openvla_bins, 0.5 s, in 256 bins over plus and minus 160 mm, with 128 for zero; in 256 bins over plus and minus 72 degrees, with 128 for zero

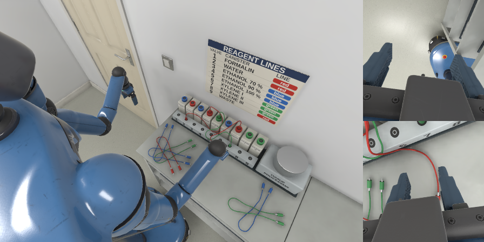R 206 166 994, 25 22 94, 68 65 -33, 46. L -340 -143 1226, 6 57 82, 78 48 -39, 94. Base. Camera 1065, -6 -57 -82

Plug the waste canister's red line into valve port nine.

94 182 150 85 99 166 137 128 128 128 128 128 128 255 128 128 128
